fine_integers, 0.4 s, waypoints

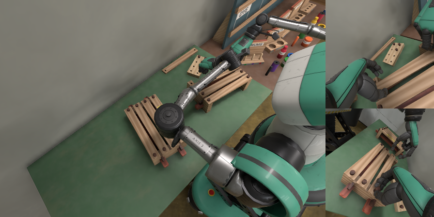R 419 -327 119, -1 -1 -100, 11 99 -1, 7, tips 15 35 124, 24 57 125, 6 56 125, -10 43 56, -22 42 51. L 459 -130 154, 1 -2 -100, -97 25 -1, 42, tips 15 -18 125, 24 -75 125, 6 -75 126, -10 -40 66, -21 -39 60. Base. Camera 157 421 828, 41 -32 -85, -69 -72 -6
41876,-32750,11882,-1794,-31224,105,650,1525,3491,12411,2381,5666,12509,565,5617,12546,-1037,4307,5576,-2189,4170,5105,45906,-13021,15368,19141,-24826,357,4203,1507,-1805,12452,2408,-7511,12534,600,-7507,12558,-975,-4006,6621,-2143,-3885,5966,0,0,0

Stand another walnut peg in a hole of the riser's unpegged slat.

41941,-32770,11856,-1792,-31218,106,868,1526,3389,12414,2382,5775,12516,565,5721,12546,-1060,4341,5551,-2132,4113,5168,45932,-13017,15357,19142,-24825,355,4229,1555,-1781,12453,2411,-7499,12535,597,-7440,12555,-981,-4006,6601,-2075,-3895,5963,4,3,1
